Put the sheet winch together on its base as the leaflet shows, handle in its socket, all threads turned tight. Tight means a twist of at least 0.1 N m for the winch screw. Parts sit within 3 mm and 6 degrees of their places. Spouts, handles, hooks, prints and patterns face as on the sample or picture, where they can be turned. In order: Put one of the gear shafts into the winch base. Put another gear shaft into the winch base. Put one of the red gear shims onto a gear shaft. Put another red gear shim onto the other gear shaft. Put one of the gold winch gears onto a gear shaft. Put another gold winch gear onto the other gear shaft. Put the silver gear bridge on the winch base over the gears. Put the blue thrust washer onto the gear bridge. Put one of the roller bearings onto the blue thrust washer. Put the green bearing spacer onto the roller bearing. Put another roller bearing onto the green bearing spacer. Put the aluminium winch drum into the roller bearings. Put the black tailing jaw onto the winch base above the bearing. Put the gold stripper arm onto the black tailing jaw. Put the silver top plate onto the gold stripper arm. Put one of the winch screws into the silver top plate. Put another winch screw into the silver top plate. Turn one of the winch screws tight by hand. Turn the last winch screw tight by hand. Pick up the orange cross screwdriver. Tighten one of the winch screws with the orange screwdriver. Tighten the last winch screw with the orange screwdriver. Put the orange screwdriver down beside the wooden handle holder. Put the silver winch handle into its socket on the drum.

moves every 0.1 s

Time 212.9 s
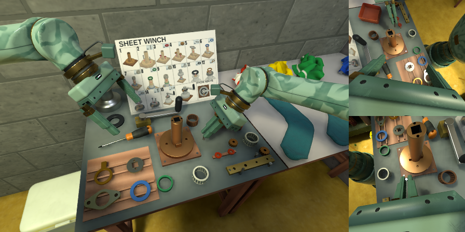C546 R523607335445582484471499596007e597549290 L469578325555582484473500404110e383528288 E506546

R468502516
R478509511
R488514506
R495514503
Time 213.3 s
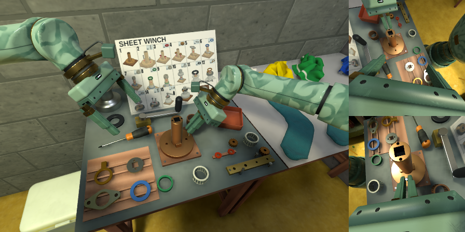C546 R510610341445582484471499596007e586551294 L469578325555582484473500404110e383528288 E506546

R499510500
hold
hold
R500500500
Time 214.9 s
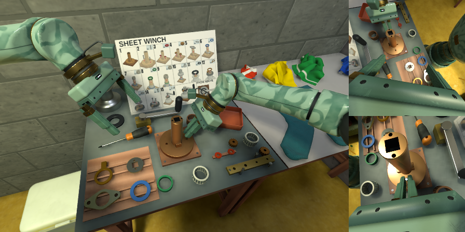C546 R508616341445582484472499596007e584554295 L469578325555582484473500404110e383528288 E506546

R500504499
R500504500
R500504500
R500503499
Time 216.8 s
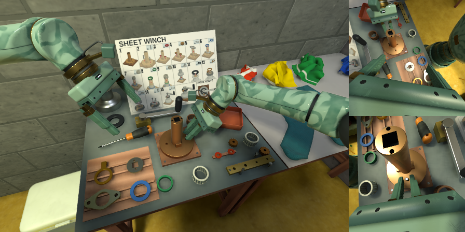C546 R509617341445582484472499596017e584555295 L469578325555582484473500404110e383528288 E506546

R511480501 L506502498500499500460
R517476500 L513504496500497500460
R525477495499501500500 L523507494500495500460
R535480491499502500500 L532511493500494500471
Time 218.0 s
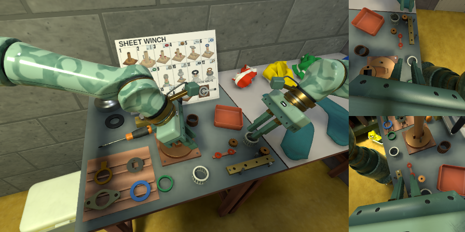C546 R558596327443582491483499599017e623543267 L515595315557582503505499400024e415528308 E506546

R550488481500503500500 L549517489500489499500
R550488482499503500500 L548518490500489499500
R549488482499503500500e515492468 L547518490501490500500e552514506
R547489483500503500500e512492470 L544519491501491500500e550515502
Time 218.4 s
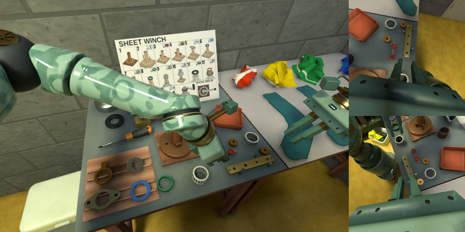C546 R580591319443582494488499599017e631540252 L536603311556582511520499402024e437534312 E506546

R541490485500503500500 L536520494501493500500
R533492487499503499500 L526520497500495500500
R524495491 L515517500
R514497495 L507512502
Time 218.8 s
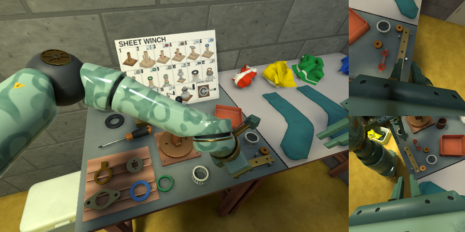C546 R594588314443582496492499600017e634539243 L548611309555582515528499404024e450541311 E506546

R506498498500500500500 L502506501501499500500
hold
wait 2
L500500500
hold
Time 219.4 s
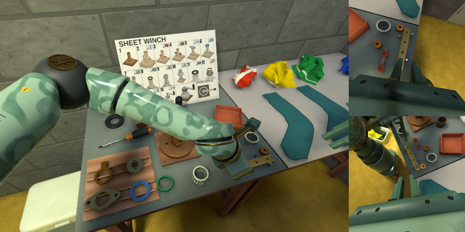C546 R596588313443582496492499600017e634539243 L549613309555582516529500404024e452542311 E506546

hold
L502502500
L505506501
L508512501
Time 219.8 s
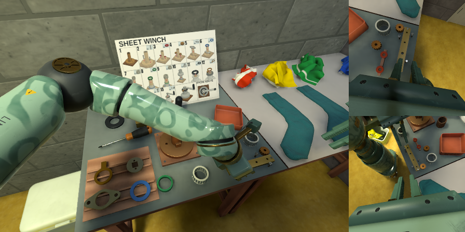C546 R596588313443582496492499600017e634539243 L550615310555582516529500404024e453544311 E506546

L509515501
L506515501
L502514500
L500511500
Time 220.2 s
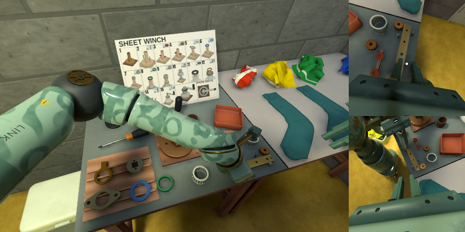C546 R596588313443582496492499600017e634539243 L552622310555582516528500404024e456549310 E506546

L499507500
hold
hold
hold
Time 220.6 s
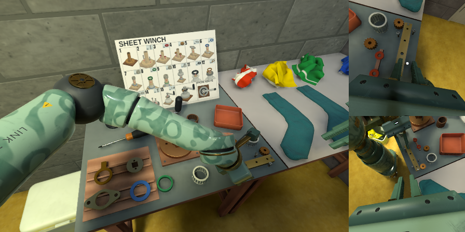C546 R596588313443582496492499600017e634539243 L552623310555582516529500404024e456550310 E506546

L500499500500500499482
hold
hold
L500500499
L500497499
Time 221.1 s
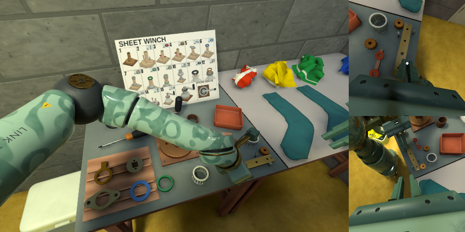C546 R596588313443582496492499600017e634539243 L552623310555582516529499404007e455551310 E506546

L500491499
L499484500e499485502
L496479500
L488478500
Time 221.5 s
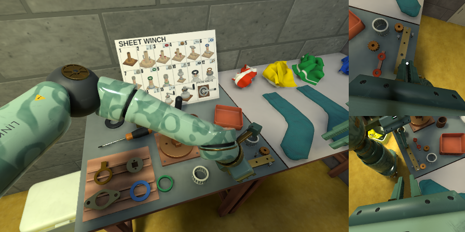C546 R596588313443582496492499600017e634539243 L552617310555582516528500404007e454545310 E506546

L477482502
L468487503
L464492503
L462495504
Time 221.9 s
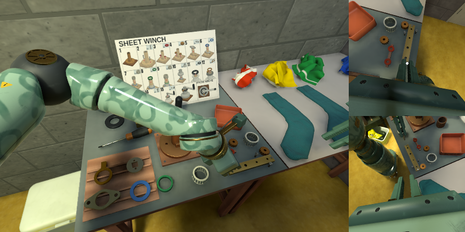C546 R596588313443582496492499600017e634539243 L539611311555582516529500404007e442540312 E506546

L461497504500500501500e464491499
L461497505e464490497
L461497506e463492495
L461498507e463493493
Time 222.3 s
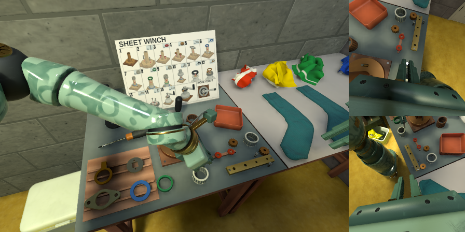C546 R596588313443582496492499600017e634539243 L522610314555582516529500404007e425537311 E506546

L462499508e464493491
L463499510e465493490
L463499512e466493488
L464498515e469491487
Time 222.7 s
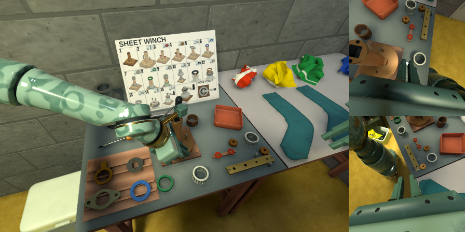C546 R596588313443582496492499600017e634539243 L506609318555582516529500404007e410535307 E506546

L466498519
L472497524
L479495530
L486499529
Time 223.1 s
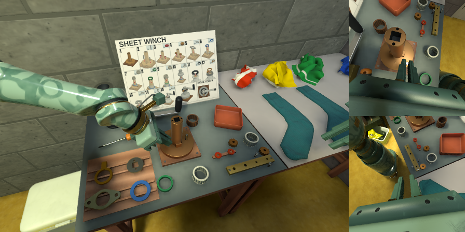C546 R596588313443582496492499600017e634539243 L494608329555582516528499404007e401531302 E506546

L492506523
L497511515
L499513507501500501500
L500510501
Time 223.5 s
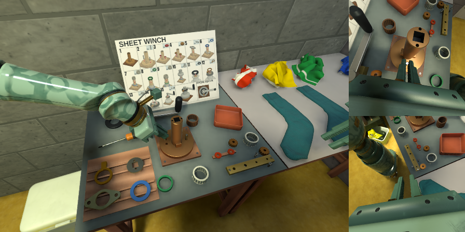C546 R596588313443582496492499600017e634539243 L492612336555582516528500404007e402534303 E506546

hold
hold
hold
hold
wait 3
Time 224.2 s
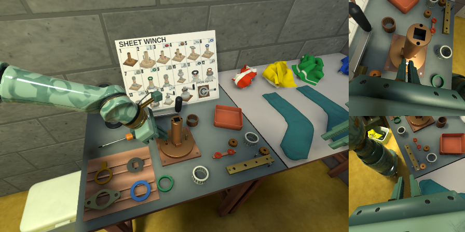C546 R596588313443582496492499600017e634539243 L492614336554582516528500404007e402534303 E506546

L500501499
L500503499
L501504499499500499500
L502504499
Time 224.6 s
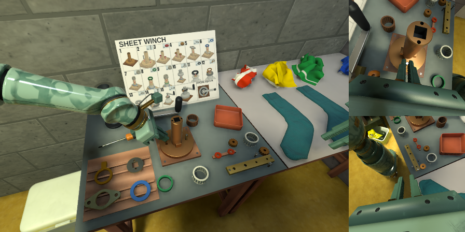C546 R596588313443582496492499600017e634539243 L492615335555582516528499404007e403535303 E506546

L501504498
L500505498
L500505499
L500505500
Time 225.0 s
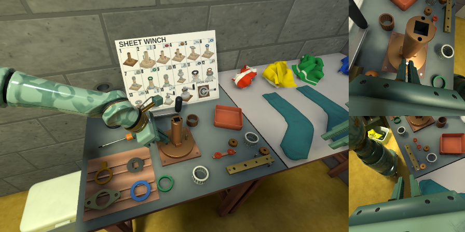C546 R596588313443582496492499600017e634539243 L493617335555582515528499404007e403537304 E506546

L500505500
L500505499
L500505499
L500504500e503500502
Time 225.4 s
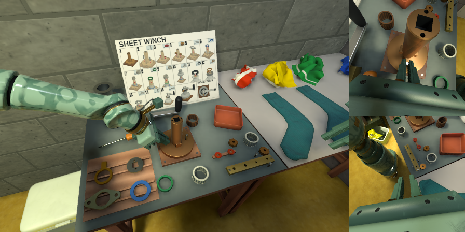C546 R596588313443582496492499600017e634539243 L493619335555582516528499404007e404538304 E506546

L500499500
hold
hold
hold
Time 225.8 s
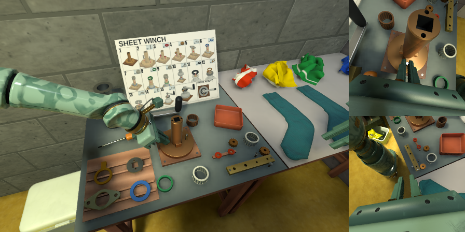C546 R596587313443582496492499600017e634539243 L493619335555582515528499404007e404537304 E506546

hold
L500500499
L499500499500500500510
hold
hold
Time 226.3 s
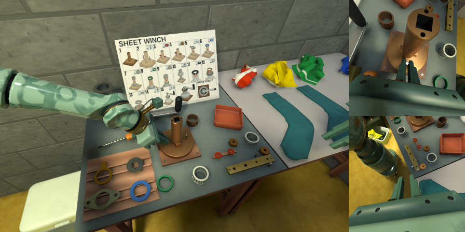C546 R596588313443582496492499600017e634539243 L492619335555582516528499404007e404537304 E506546

hold
hold
hold
R500500500500500500519 L500499500
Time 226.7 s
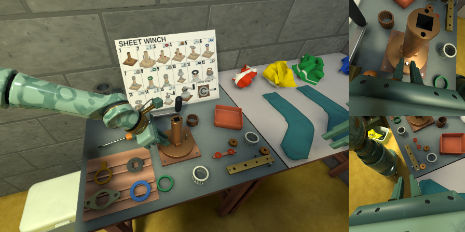C546 R596588313443582496492499600017e634539243 L492619335555582515528499404017e404537304 E506546

R497501501500499500500 L498495499
R492504502500498500500 L496490498
R485507506500496500500 L492482497500501500500
R479511509500495500500 L488474496
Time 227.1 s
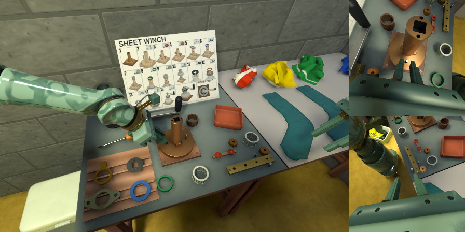C546 R592590315443582493488500599036e633539246 L490613334555582515528499404017e401535303 E506546

R472516512500493500500 L483471495500506500500
R466519515500492500500 L480471492500512500500
R462521517500491500500 L478474490500516500500
R461522517501490499500 L478477489499518500500
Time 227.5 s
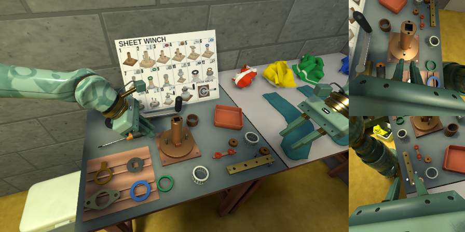C546 R576599322444582486475500597036e628542258 L481601330557582505510499401017e392530296 E506546

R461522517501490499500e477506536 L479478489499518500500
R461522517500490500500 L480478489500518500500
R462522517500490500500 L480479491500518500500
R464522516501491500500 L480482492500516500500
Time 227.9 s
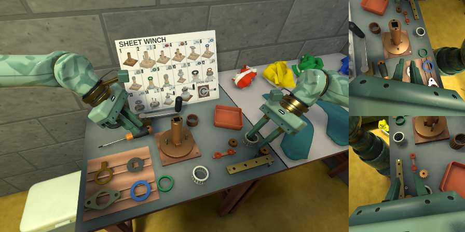C546 R560609330448582477460500592036e616546275 L472592326557582490484499401017e385530291 E506546

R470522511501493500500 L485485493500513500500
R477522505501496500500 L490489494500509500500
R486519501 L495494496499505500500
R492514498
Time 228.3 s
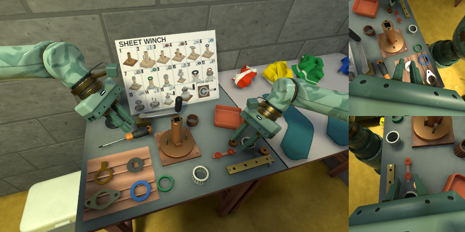C546 R551618332449582475455500590036e608551282 L469589325556582484473499404017e383529288 E506546

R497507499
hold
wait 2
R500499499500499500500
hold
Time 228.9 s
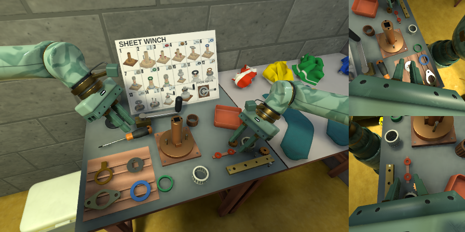C546 R550619332449582475455500589036e607552282 L469589325555582483473499404017e384529289 E506546

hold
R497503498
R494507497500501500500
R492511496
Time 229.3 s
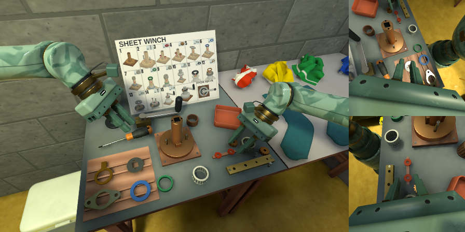C546 R549621331449582475455500589036e607553282 L469589325555582483473499404017e384529289 E506546

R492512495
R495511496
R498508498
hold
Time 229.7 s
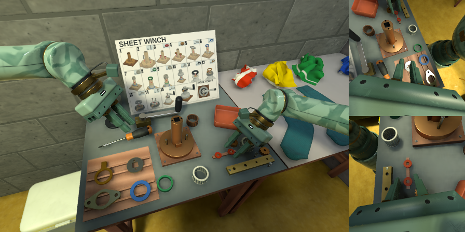C546 R547626330449582475456500590036e606556282 L469589325555582483473499404017e384529289 E506546

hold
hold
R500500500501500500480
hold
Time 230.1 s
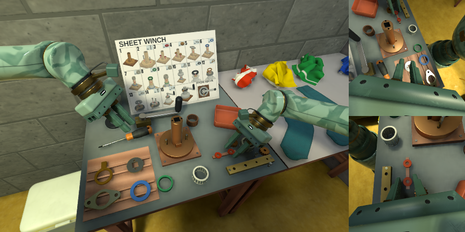C546 R547626330449582476456499590023e606556282 L469589325555582483473499404017e384529289 E506546

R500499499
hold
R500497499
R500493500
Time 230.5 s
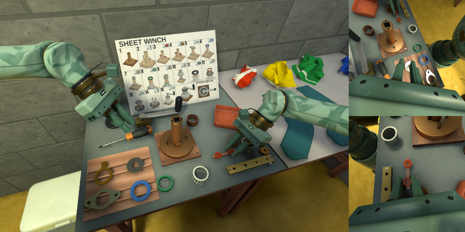C546 R547625330449582476456499590023e606556282 L469589325555582483473499404017e384529289 E506546

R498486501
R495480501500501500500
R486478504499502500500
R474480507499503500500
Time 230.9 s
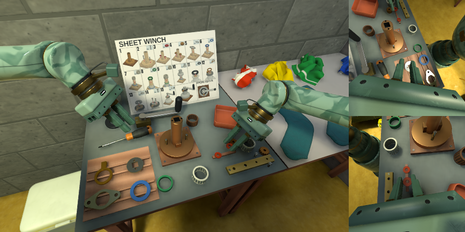C546 R542617331448582476458500591023e606553283 L469589325555582483473499404017e383529289 E506546

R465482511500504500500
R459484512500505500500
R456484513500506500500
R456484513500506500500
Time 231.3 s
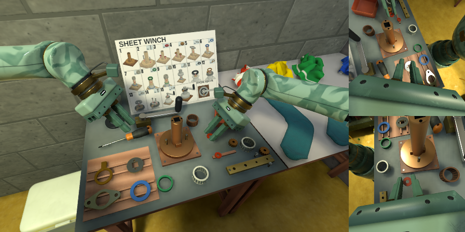C546 R524610336447582479465500594023e597551289 L469589325555582483473499404017e384529289 E506546

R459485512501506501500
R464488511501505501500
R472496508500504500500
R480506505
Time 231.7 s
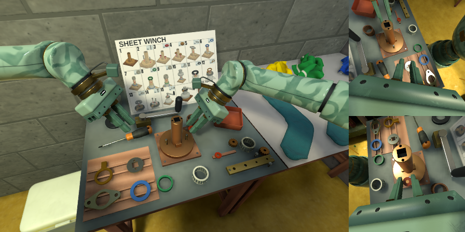C546 R510607341445582483471500596023e587550294 L469589325555582483473499404017e384529289 E506546

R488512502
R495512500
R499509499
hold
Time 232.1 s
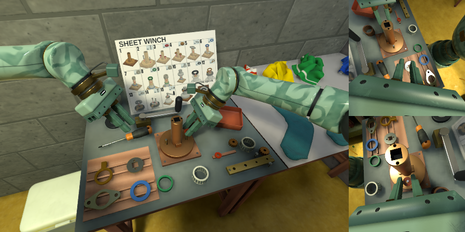C546 R508612341445582483471500596023e584553295 L469589325555582483473499404017e384529289 E506546

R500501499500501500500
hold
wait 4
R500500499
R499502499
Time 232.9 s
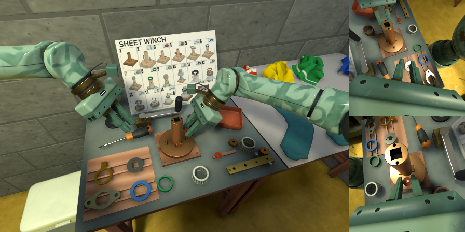C546 R508612341445582484472500596023e584553295 L469589325555582483473499404017e384529289 E506546

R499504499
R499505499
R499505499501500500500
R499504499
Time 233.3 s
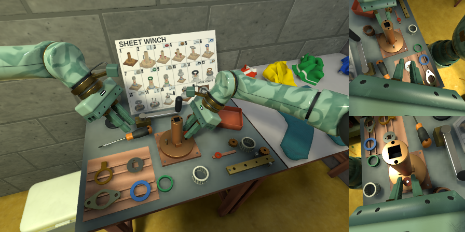C546 R507614341445582484472500596023e584555295 L469589325555582483473499404017e384529289 E506546

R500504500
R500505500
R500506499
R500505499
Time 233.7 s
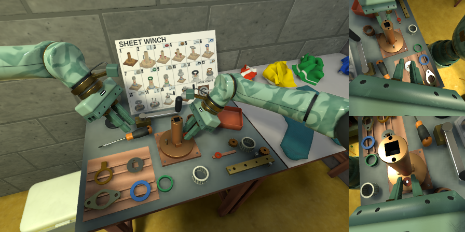C546 R507616341445582484472500596023e583556295 L469589325555582483473499404017e384529289 E506546

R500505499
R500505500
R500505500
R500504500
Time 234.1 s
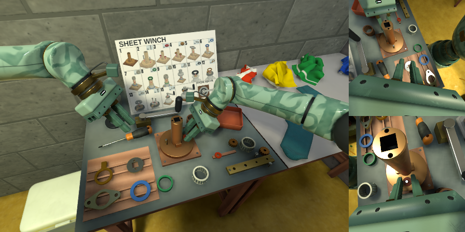C546 R507619341445582484472499596023e583557294 L469589325555582483473499404017e384529289 E506546

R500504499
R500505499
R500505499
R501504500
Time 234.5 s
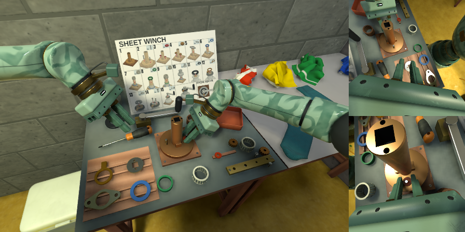C546 R507621341445582484472499596023e582559294 L469589325555582483473499404017e384529289 E506546

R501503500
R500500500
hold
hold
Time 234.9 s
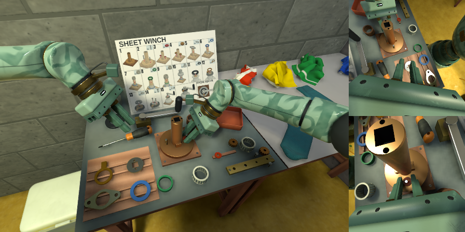C546 R507621341445582484472499596023e582559294 L469589325555582483473499404017e384529289 E506546

hold
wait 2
R500500499500500500510
hold
R501500500
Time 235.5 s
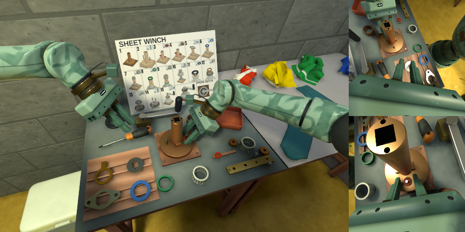C546 R507621341445582484472499596032e582559294 L469589325555582483473499404017e384529289 E506546

hold
L500500500500500500519
R503496501 L504501498500499500500
R506491502 L510502496500497500500
R513484501 L518505494500495500500
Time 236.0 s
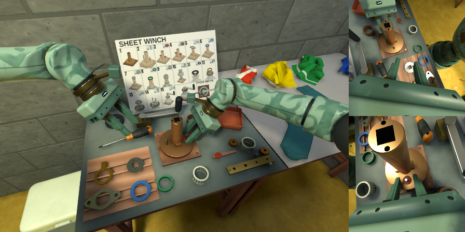C546 R508620341445582484472499596033e583558294 L470589324556582484474499403036e384529289 E506546

R519480500 L525508492500493500500
R526479497500501500500 L531510490500491500500
R530481492500502500500 L534510489500490500500
R532483489500502500500 L536511489500490500500
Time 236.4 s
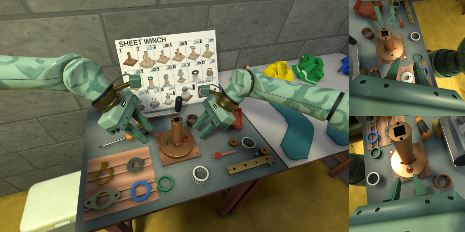C546 R519611340445582486474499596033e593552291 L483594320557582491487498401036e390529294 E506546

R533485487499503501500 L536512489500490500500e524494517
R534486487499503501500 L535512489500489500500e528490517
R534486486500503500500 L535511489500489499500
R533486485500503500500 L536511490500489499500
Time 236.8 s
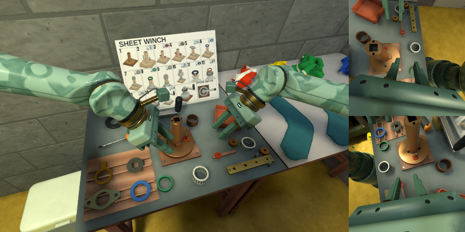C546 R534605335444582488478499598033e607549283 L498599316557582500503498400036e402526302 E506546

R533488485499503500500 L535512490500489500500
R533488486499502500500 L535513493500489500500
R533487485500502500500 L536513495500488500500
R532487485500503500500 L536513501500487500500
